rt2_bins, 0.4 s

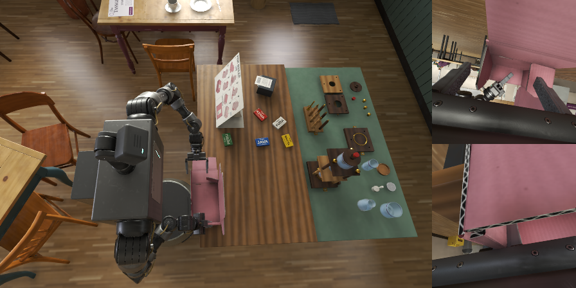R 339 -167 820, 61 -1 -79, 1 100 0, 9. L 276 145 828, -1 -88 -47, 100 -1 1, 110. Base. Camera 308 -255 2249, 6 38 -92, 100 -6 4

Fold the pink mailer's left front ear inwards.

0 128 128 128 128 128 128 255 165 103 128 128 128 128 0 128 128 128
